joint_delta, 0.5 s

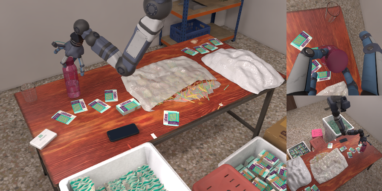R joints -44 20 109 -2 -101 92, 358 342 244, 34 32 -88, 69 -73 0, 43, tips 0 -30 146, 90 0 145, 0 29 146, -90 0 145. Torso joints 405. Base. Camera -967 364 1005, 76 -24 -61, -30 -95 0

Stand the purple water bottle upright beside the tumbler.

R499501502505498496485t500522490i500500500m502466482r500500500 B639502607
